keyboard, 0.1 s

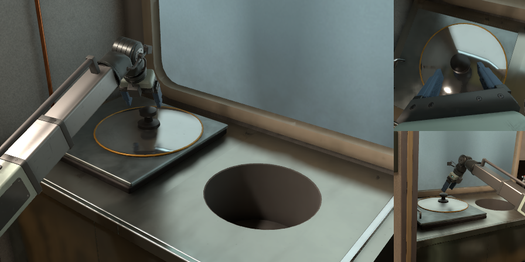R -163 617 1396, 10 86 50, 98 0 -19, 81. Camera 730, -1 46 89, 100 1 0

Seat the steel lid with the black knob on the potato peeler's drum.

> d2 f4 w3
